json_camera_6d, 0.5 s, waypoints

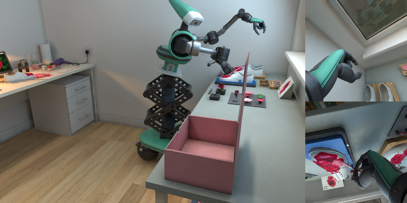R 648 -230 1975, 48 38 -79, 39 71 58, 0, tips 18 35 106, 19 53 108, 7 44 67, -10 42 59, -22 41 54. L 861 -549 1957, 36 89 28, -92 31 23, 13, tips 15 -27 124, 15 -67 125, 6 -43 74, -10 -40 66, -21 -39 60. Base. Camera 519, -2 -94 -34
{"right": {"position": [0.648, -0.230, 1.975], "rotation": [-0.784, 0.589, -0.195, 0.392, 0.714, 0.580], "gripper": 0.000, "thumb": [0.018, 0.035, 0.106], "index": [0.019, 0.053, 0.108], "middle": [0.007, 0.044, 0.067], "ring": [-0.010, 0.042, 0.059], "little": [-0.022, 0.041, 0.054]}, "left": {"position": [0.861, -0.549, 1.957], "rotation": [-0.114, 0.342, -0.933, -0.925, 0.306, 0.225], "gripper": 0.013, "thumb": [0.015, -0.027, 0.124], "index": [0.015, -0.067, 0.125], "middle": [0.006, -0.043, 0.074], "ring": [-0.010, -0.040, 0.066], "little": [-0.021, -0.039, 0.060]}, "base": [0.000, 0.000, 0.000]}

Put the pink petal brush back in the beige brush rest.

{"right": {"position": [0.668, -0.231, 1.968], "rotation": [-0.779, 0.598, -0.188, 0.403, 0.707, 0.581], "gripper": 0.000, "thumb": [0.019, 0.037, 0.105], "index": [0.020, 0.049, 0.106], "middle": [0.007, 0.044, 0.067], "ring": [-0.010, 0.042, 0.059], "little": [-0.022, 0.041, 0.054]}, "left": {"position": [0.861, -0.549, 1.957], "rotation": [-0.114, 0.342, -0.933, -0.925, 0.307, 0.225], "gripper": 0.014, "thumb": [0.015, -0.027, 0.124], "index": [0.015, -0.067, 0.126], "middle": [0.006, -0.044, 0.073], "ring": [-0.010, -0.040, 0.066], "little": [-0.022, -0.039, 0.059]}, "base": [0.000, 0.000, 0.000]}
